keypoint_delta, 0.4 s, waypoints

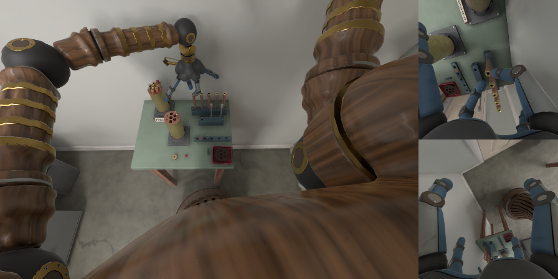R 667 402 282, 0 100 0, -93 0 -37, 195, tips 0 -110 179, 109 0 179, 0 109 179, -109 0 179. L -84 620 572, 0 100 0, -52 0 86, 24, tips 0 23 178, 145 0 158, 0 -21 178, -145 0 159. Base. Camera 829, 0 91 42, 100 0 0

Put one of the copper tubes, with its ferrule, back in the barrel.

R500500500500500500500500500 L499529500498501503503501495t500500500i500500500m500497501r499500500 B500500500
